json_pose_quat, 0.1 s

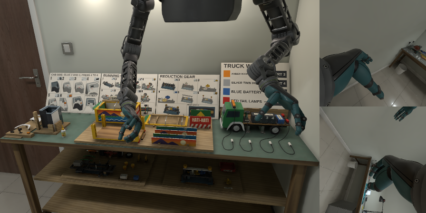R 441 -123 201, 86 0 -51, 6 99 10, 20, tips 15 29 125, 24 64 125, 6 64 125, -10 41 66. L 323 398 326, 74 -8 -67, -1 -99 12, 96, tips 15 12 123, 21 -106 124, 4 -106 125, -13 -107 122. Base. Camera 1062 425 642, -80 -49 -36, -51 86 -3
{"right": {"position": [0.441, -0.123, 0.201], "rotation": [0.496, 0.051, 0.867, 0.026], "gripper": 0.020, "thumb": [0.015, 0.029, 0.125], "index": [0.024, 0.064, 0.125], "middle": [0.006, 0.064, 0.125], "ring": [-0.010, 0.041, 0.066]}, "left": {"position": [0.323, 0.398, 0.326], "rotation": [0.056, 0.914, 0.022, 0.401], "gripper": 0.096, "thumb": [0.015, 0.012, 0.123], "index": [0.021, -0.106, 0.124], "middle": [0.004, -0.106, 0.125], "ring": [-0.013, -0.107, 0.122]}, "base": [0.000, 0.000, 0.000]}

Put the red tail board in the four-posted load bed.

{"right": {"position": [0.391, -0.077, 0.194], "rotation": [0.504, -0.065, 0.859, 0.061], "thumb": [0.015, 0.030, 0.125], "index": [0.023, 0.064, 0.126], "ring": [-0.010, 0.040, 0.066]}}
